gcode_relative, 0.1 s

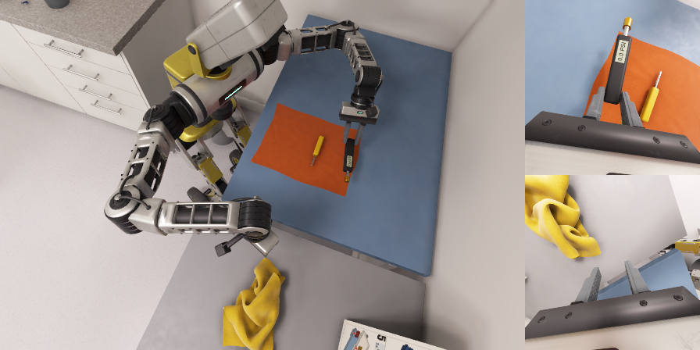R 468 -283 981, 0 0 -100, -100 0 0, 44. L 470 191 939, 30 -39 -87, -85 -52 -6, 28. Base. Camera 575 -407 1719, -27 34 -90, 74 67 3

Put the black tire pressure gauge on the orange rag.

T2 G91 G1 X-23.1 Y0.3 Z-0.3 A-0.6 B0.4 C-2.3 S18.7
